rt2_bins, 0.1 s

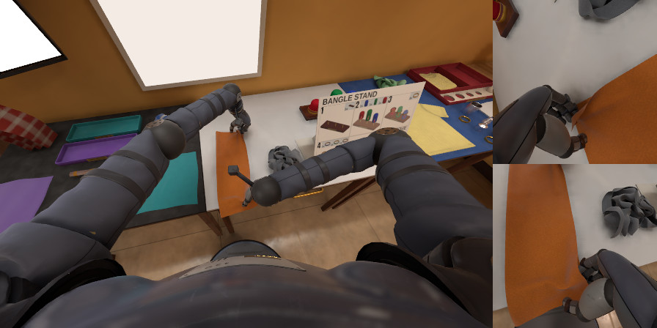R 327 -18 808, -19 41 -89, 80 -46 -38, 26, tips 15 26 124, 21 67 125, 4 68 125, -13 67 122, -28 70 109. L 672 16 809, 9 45 -89, -25 87 42, 26, tips 15 -26 124, 21 -67 126, 4 -67 125, -12 -68 122, -28 -70 110. Base. Head -3 58. Camera 119 -4 1393, 53 -3 -85, -5 -100 0

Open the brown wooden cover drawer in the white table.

0 128 126 129 127 127 129 185 128 128 128 128 128 128 128 128 128 128 128 128 128 128 128 128 126 129 128 128 128 186 128 128 128 128 128 128 128 128 128 128 128 128 128 128 128 128 128 128 128 128
